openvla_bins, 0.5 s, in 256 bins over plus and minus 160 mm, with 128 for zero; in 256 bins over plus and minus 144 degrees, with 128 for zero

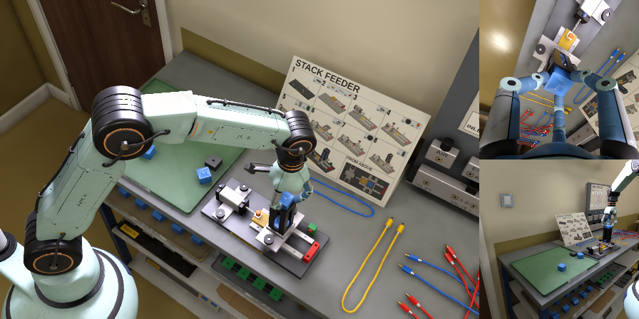R 111 94 1184, -1 58 81, 57 -66 48, 40, tips 0 -26 146, 24 15 147, -25 14 146. Base. Camera 2104, -1 -60 -80

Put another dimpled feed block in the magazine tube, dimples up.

128 128 128 128 128 128 92 128 118 129 141 134 131 114 133 131 128 128 128
